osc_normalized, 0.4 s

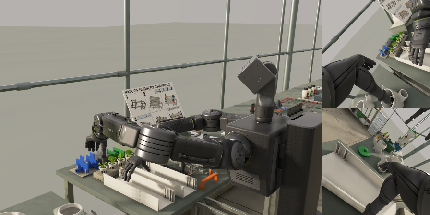R 515 176 898, 0 0 -100, 0 100 0, 81, tips 13 -27 94, 18 105 94, 3 106 95, -11 106 92, -24 100 76. L 520 379 1057, 13 -5 -99, -93 34 -14, 81, tips 13 10 103, 18 -89 104, 3 -90 105, -11 -90 102, -24 -88 86. Base. Camera -449 1135 1545, 64 -73 -24, -75 -66 2

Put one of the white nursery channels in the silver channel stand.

[0.003, 0.004, -0.163, 0.000, 0.000, 0.000, -1.00, 0.000, 0.000, 0.000, 0.000, 0.000, 0.000, 0.000, 0.000, 0.000, 0.000, 0.000, 0.000, 0.000, 0.000, 0.000, 0.000, 0.000, 0.000, 0.000, 0.000, 0.000, -1.00, 0.000, 0.000, 0.000, 0.000, 0.000, 0.000, 0.000, 0.000, 0.000, 0.000, 0.000, 0.000, 0.000, 0.000, 0.000, 0.000, 0.000, 0.000]
